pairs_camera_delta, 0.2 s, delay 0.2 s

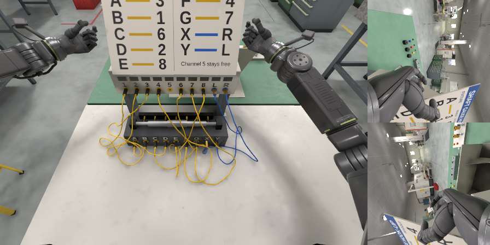R 203 -317 532, -69 -67 -27, 0 -38 93, 23, tips 14 15 90, 14 64 92, 6 37 63, -8 34 55, -18 33 50. L -276 -298 521, 83 -54 -15, 1 28 -96, 23, tips 14 -15 91, 13 -64 91, 6 -37 62, -8 -34 55, -18 -33 50. Base. Head 0 53. Camera 672, 0 -60 -80

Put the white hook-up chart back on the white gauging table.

R: position x=+1 y=+0 z=+0 grip=+1 index index_x=+0 index_y=+1 index_z=+0 middle middle_x=+0 middle_y=+0 middle_z=+0 little little_x=+0 little_y=+0 little_z=+0 | L: position x=+3 y=-29 z=+11 rotation rx=+5.8 ry=+1.0 rz=+0.3 index index_x=+0 index_y=-1 index_z=+0 middle middle_x=+0 middle_y=+0 middle_z=-1 ring ring_x=+0 ring_y=+0 ring_z=+0 little little_x=+0 little_y=+0 little_z=+0 | base forward=+0 left=+0 turn_left=+0.0
